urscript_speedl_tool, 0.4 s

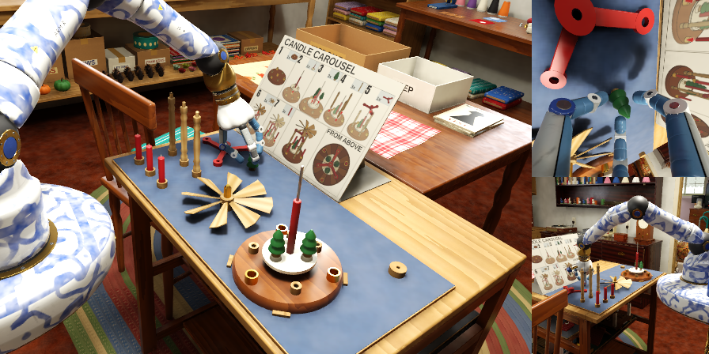R 10 556 1002, 40 91 -6, 90 -41 -14, 40, tips 0 -28 146, 24 14 147, -24 14 147. Base. Camera 606, 4 52 85, 100 -9 0

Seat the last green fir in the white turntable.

speedl(in_tool([-0.001, 0.001, 0.016, 0.00, 0.00, 0.00]), a=5)
rq_move(189)
set_thumb([0.000, 0.005, 0.000])
set_index([-0.005, -0.003, 0.000])
set_middle([0.008, -0.002, 0.000])
set_base([0.000, 0.000, 0.000])
